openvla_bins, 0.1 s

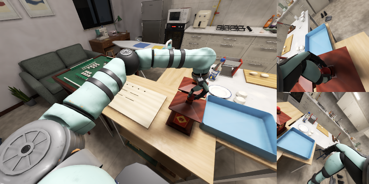R 458 102 119, 6 73 68, 83 -41 37, 81, tips 13 -10 103, 18 89 104, 3 90 105. L 283 25 481, -30 67 68, -95 -27 -16, 22, tips 14 -21 105, 18 -54 105, 3 -57 105. Base. Head 33 38. Camera 610, -6 -73 -68

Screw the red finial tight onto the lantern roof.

128 128 128 128 128 128 255 128 128 128 128 128 128 128 128 128 128 129 128 130 160 158 23 128 128 128 128 128 128 128 128 128 128 128 128 128 128
